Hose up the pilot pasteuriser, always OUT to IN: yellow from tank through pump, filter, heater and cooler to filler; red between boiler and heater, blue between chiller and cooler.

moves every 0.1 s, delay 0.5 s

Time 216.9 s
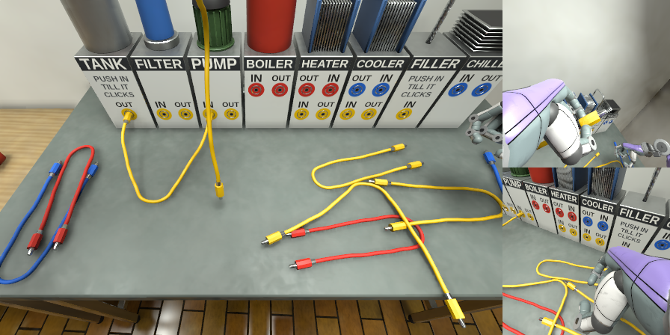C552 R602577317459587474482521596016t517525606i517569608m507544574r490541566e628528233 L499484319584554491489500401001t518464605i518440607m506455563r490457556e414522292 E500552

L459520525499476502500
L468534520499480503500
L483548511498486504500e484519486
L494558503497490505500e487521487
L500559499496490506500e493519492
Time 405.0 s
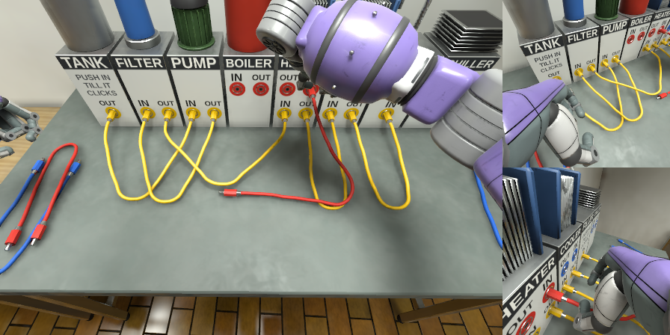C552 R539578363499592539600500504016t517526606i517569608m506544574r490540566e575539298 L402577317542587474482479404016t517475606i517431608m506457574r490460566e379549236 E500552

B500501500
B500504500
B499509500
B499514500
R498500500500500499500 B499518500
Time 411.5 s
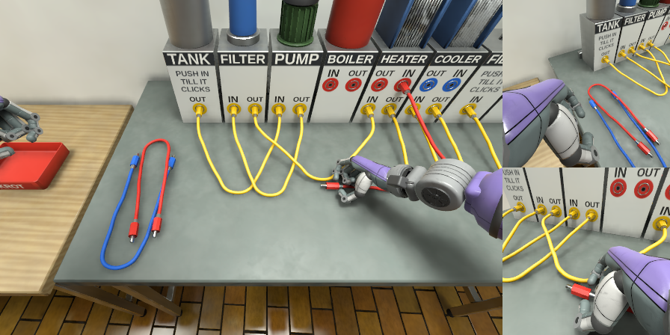C552 R553624329447585497494500600016t517526606i517569608m506544574r490540566e620550253 L402577318542587474482479404016t517475606i517431608m506457574r490460566e379549236 E500552

hold
hold
Rt500503500i500498501
Rt500505500i500496501r499500501
hold
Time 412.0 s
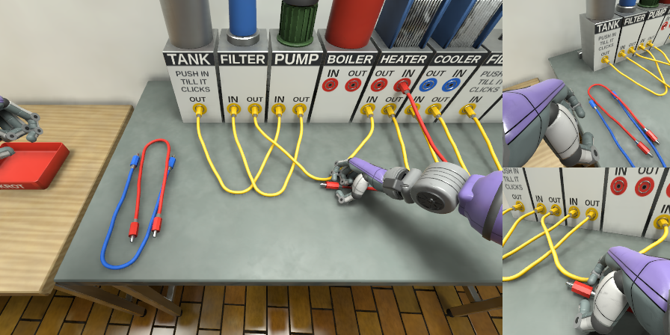C552 R552625330447585498494499600015t517526606i517568607m506544574r490540565e619551253 L402577318542587474482479404016t517475606i517431608m506457574r490460566e379549236 E500552

Ri501495500
Rt501502500i501495500
Ri500499500
Rt500502500
Rt500502500
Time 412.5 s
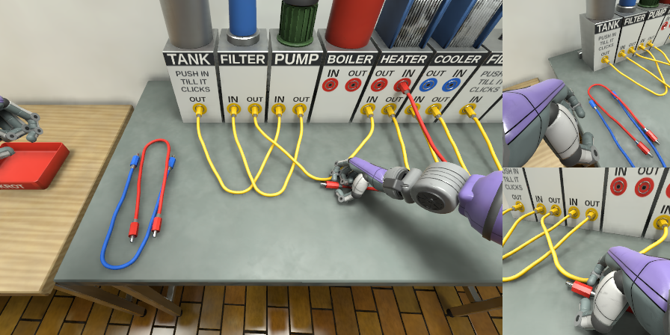C552 R552625330447585498494499600010t517529606i517566608m506544574r490540566e619551253 L402577318542587474482479404016t517475606i517431608m506457574r490460566e379549236 E500552

R499505497t500503500
hold
Rt500502500
Rt500500499i500497499
Rt501509495i502488495m500500498r500501498
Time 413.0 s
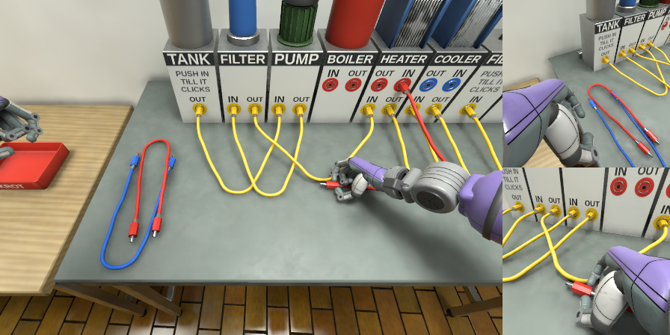C552 R552625330447585498494499600007t518532606i518565608m506544574r490540566e619551253 L402577318542587474482479404016t517475606i517431608m506457574r490460566e379549236 E500552

Rt502518489i504480489m500500497r500500497
Rt503523484i505476484m500500497r500500497
Rt503523485m500500497r500500497
Rm500500497r500500497
Ri505476485m500500497r500500497
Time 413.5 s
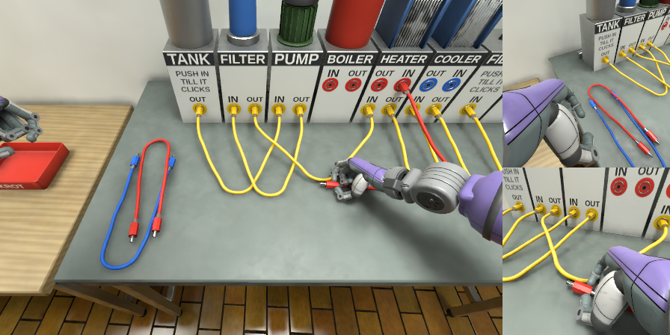C552 R552625330447585498494499600004t518535605i518564607m506544573r490540565e619552253 L402577318542587474482479404016t517475606i517431608m506457574r490460566e379549236 E500552

Rt504522484m500500497r500501497
R500500500500500500500m500500497r500501497
hold
Rt504523483i506475484m500500497r500501498
hold
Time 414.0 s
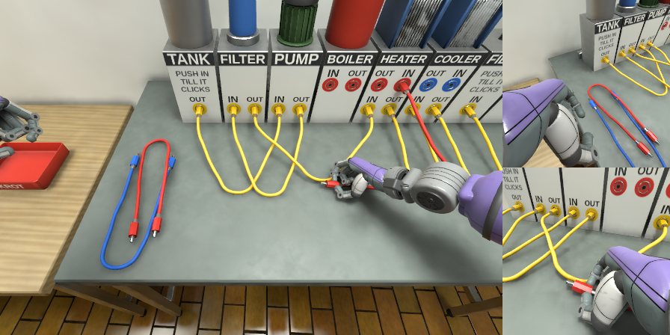C552 R552625330447585498494499600001t518537605i518563607m507544568r490540560e619551253 L402577318542587474482479404016t517475606i517431608m506457574r490460566e379549236 E500552

R500500500500500500500
Ri506475483m500501499r500501499
hold
hold
Rt504524482
R500503499499500500500t503520486i505478486m500500501r500500501
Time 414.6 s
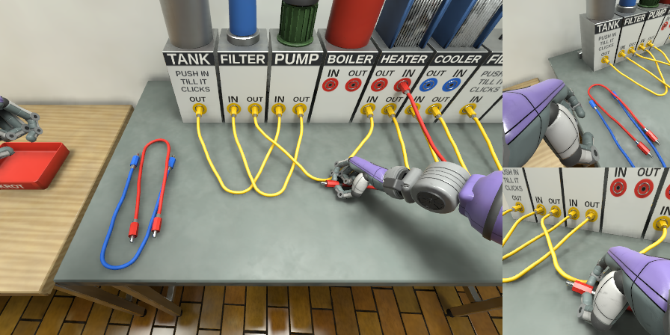C552 R552624330447585499495498600001t517537606i518563608m507544564r490542557e619552252 L402577318542587474482479404016t517475606i517431608m506457574r490460566e379549236 E500552

R499505497498500500500t501507495i502490494m500499505r500499505
R499505496t500492501i500502499m500499509r500498508
Rt499488501i499506500m500501507r500499506
Rt500487501i499506501m500500506r500499505
Rt500493501i499506502r500499505
Rt500498500
Rt500501500i499504502r500499503
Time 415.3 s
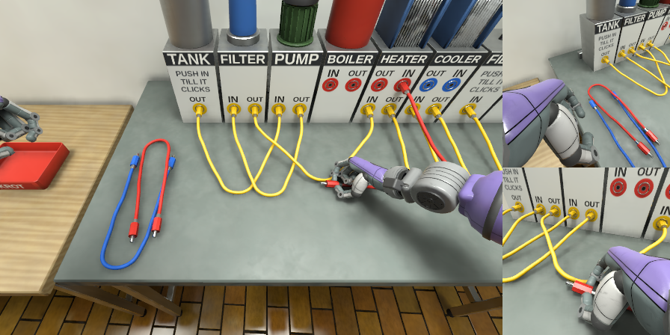C552 R552625330447585498495499600002t517537605i518563607m507544566r490542559e619552252 L402577318542587474482479404016t517475606i517431608m506457574r490460566e379549236 E500552

R499504500
hold
hold
Rr501501502
R499503500
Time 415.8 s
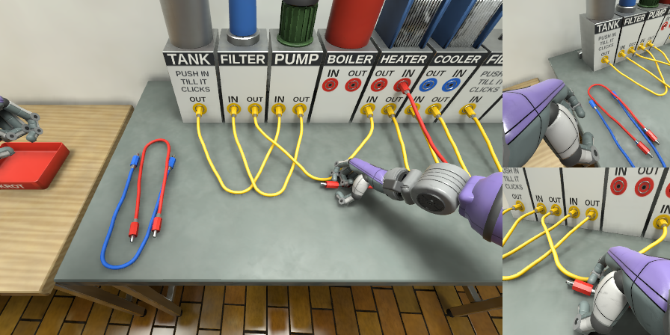C552 R552625329447585498495499600017t517524607i517568607m507544574r490540566e619552252 L402577318542587474482479404016t517475606i517431608m506457574r490460566e379549236 E500552

R499502500
R499497500r500501501
R499491500i499502502
R510484501i499501501r499500500
R525479502i500499500r499500499
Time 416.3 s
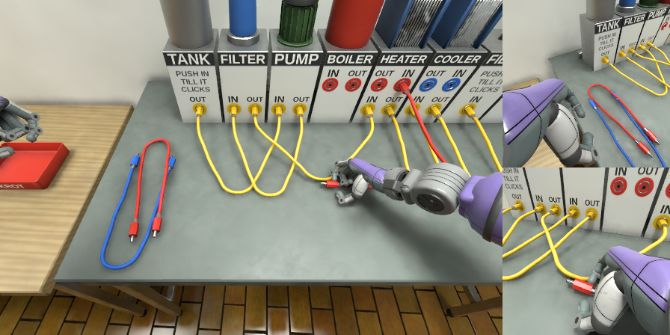C552 R552625329447585498495499600016t517525607i517569607m507544574r490540567e619552252 L402577318542587474482479404016t517475606i517431608m506457574r490460566e379549236 E500552

R525483501i501498499
Rr500500499
Ri500498499
R499500501
hold
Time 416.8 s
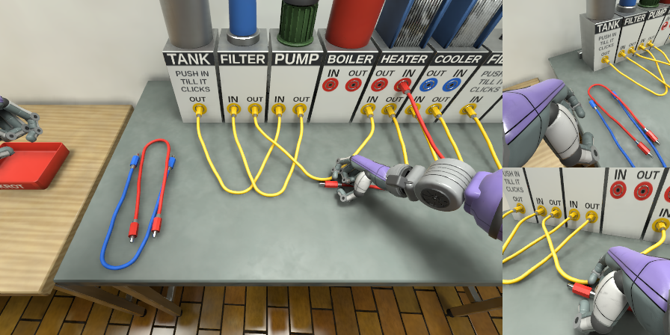C552 R555620329447585498495500600017t517525607i516571609m507544574r490540567e622546250 L402577318542587474482479404016t517475606i517431608m506457574r490460566e379549236 E500552

R500500500i500499500
R495503499501499497500t500501499i500498499
R487506499504499492500t500506498i501493498m500500499r500500498
R482507501506499489500t500501500i500499500m500500501r500500499
R481507502508500488500t501506498i501494498m500500499r500500498
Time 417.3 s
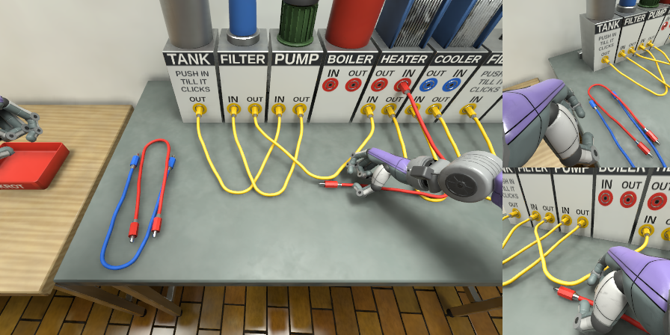C552 R560617330447585497495500600016t517525607i517568608m507544574r490540566e622544249 L402577318542587474482479404016t517475606i517431608m506457574r490460566e379549236 E500552

R484508502507501490500t500499501i499502501m500500501r500500501
R491511501504501494500i500502501
R498512500
R501510500
R501507499500499500500
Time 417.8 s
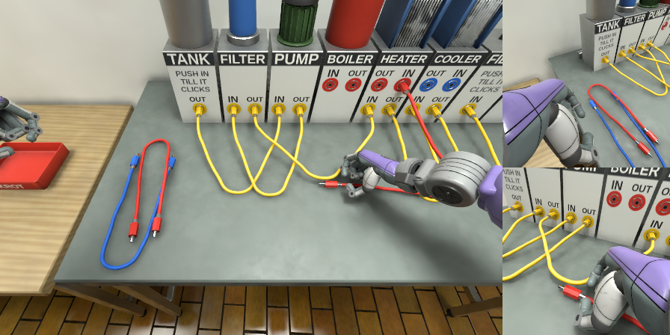C552 R555619330457590502493494600011t517528606i518565607m507544574r490540565e620550251 L402577318542587474482479404016t517475606i517431608m506457574r490460566e379549236 E500552

R500504499
R500502497500498500500
R500502493500497500500
R500503490500496500500
R500502487499495500500
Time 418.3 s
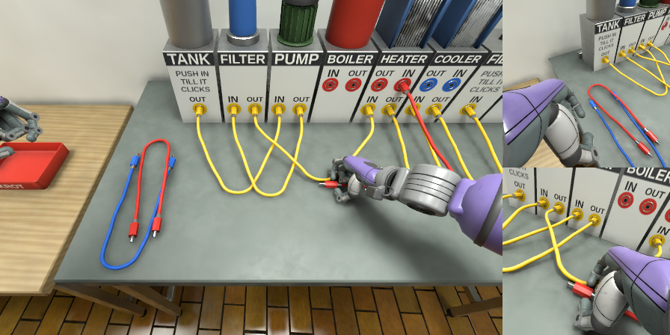C552 R552625330464593507493490599012t517528606i518566608m507544574r490540566e618555251 L402577318542587474482479404016t517475606i517431608m506457574r490460566e379549236 E500552

R500502488498496500500i499499500
R500503494496498501500
R500504499493499502500t500498501
R500505501492500502500i500499500
R500504501494500502500m499500501
